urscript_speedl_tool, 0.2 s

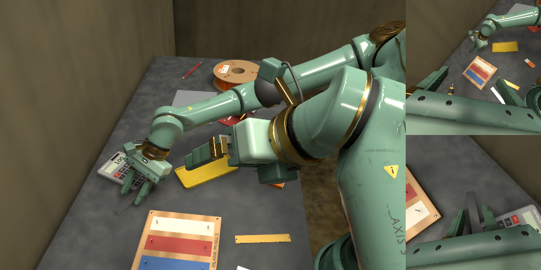R -186 635 551, -47 80 -37, -80 -20 57, 38. L 35 324 340, -52 73 45, 85 39 36, 110. Camera 1507, 0 62 78, 100 0 0

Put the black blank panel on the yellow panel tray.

speedl(in_tool([-0.011, -0.004, 0.009, 0.00, 0.00, 0.00]), a=5) # right
rq_move(166) # right
speedl(in_tool([0.000, 0.000, 0.000, 0.00, 0.00, 0.00]), a=5) # left
rq_move(0) # left
